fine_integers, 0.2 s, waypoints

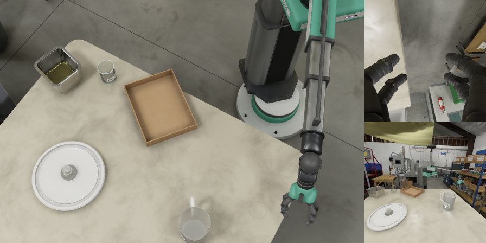R 915 -371 1008, 49 -16 -86, 58 80 18, 71, tips 18 -48 147, 18 40 147, -18 40 147, -18 -40 147. Camera 1253 -863 2738, -42 9 -90, 23 97 -1
91483,-37149,100800,8585,24549,87,7140,1842,-4754,14676,1842,3986,14684,-1842,3986,14684,-1842,-3980,14685

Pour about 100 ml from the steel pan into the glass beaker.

89468,-42759,102700,10614,22198,453,6027,1842,-3854,14676,1842,3586,14684,-1842,3586,14684,-1842,-3580,14685
